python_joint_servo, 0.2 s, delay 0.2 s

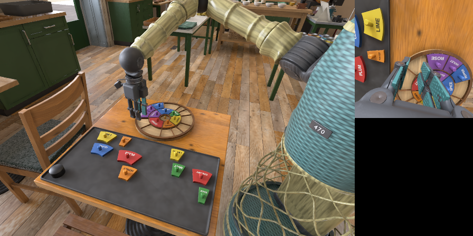R joints 133 63 35 112 -79 -70 -93, 654 -432 829, -1 -1 -100, -76 -65 1, 30. Torso joints 528. Base. Camera 742 229 1299, -30 -74 -61, -93 36 3
arm.servo_j([2.316, 1.106, 0.604, 1.953, -1.373, -1.217, -1.628])
arm.gripper.move(0.030)
torso.move(0.528)
base.move(0.000, 0.000, 0.000)

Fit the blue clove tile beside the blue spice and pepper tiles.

arm.servo_j([2.169, 0.887, 0.705, 1.771, -1.264, -1.147, -1.731])
